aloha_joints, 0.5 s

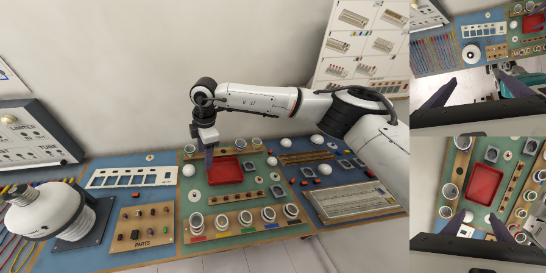R joints 89 17 -90 85 -91 89 -34, 482 -40 134, 0 0 -100, -98 -22 0, 72. L joints 10 124 31 108 -41 112 -146, 268 350 450, 0 0 -100, 0 -100 0, 128. Torso joints 376. Base. Head -6 43. Camera 152 -8 551, 73 -7 -68, -10 -99 0
[0.177, 2.162, 0.535, 1.880, -0.723, 1.954, -2.541, 1.00, 1.554, 0.294, -1.574, 1.482, -1.584, 1.560, -0.602, 0.56, 0.376, 0.000, 0.000, 0.000, -0.100, 0.751]

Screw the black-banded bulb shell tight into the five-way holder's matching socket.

[0.177, 2.162, 0.535, 1.879, -0.724, 1.954, -2.542, 1.00, 1.535, 0.194, -1.585, 1.104, -1.595, 1.537, -1.851, 0.56, 0.376, 0.000, 0.000, 0.000, -0.100, 0.751]
